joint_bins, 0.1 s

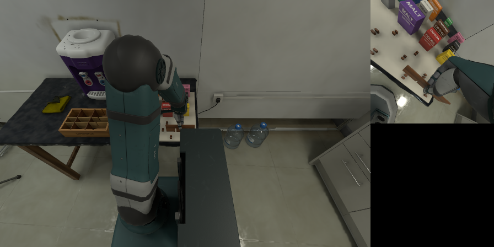R joints 104 19 127 14 -14, -33 -406 871, -8 31 -95, -3 -95 -31, 0, tips 14 30 126, 19 44 115, 5 45 114. Torso joints 588. Base. Head -90 52. Camera -60 98 1533, 0 -61 -79, -100 0 0

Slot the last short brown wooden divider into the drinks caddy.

128 122 127 136 128 0 128 128 128 128 128 128 128 128 128 128 128 128 128 128 128
